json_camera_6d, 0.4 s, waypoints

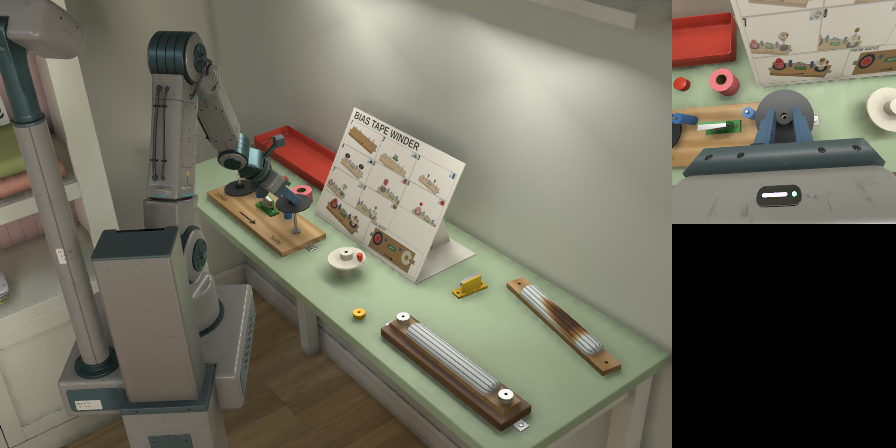R -111 -67 2059, 56 45 70, 57 40 -72, 23. Base. Camera 1141, -6 -85 -53
{"arm": {"position": [-0.111, -0.067, 2.059], "rotation": [0.604, -0.797, 0.035, 0.570, 0.401, -0.717], "gripper": 0.023}, "base": [0.000, 0.000, 0.000]}

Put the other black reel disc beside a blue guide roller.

{"arm": {"position": [-0.108, -0.042, 2.074], "rotation": [0.604, -0.797, 0.035, 0.570, 0.400, -0.718], "gripper": 0.013}, "base": [0.000, 0.000, 0.000]}
